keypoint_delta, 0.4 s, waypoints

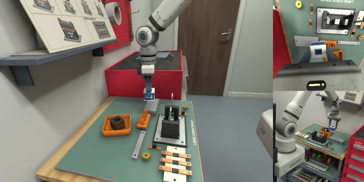R 37 256 575, -1 100 0, -13 0 -99, 50. Base. Camera 1199, -3 40 92, 100 7 0

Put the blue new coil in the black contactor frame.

R549500435447499473556499528
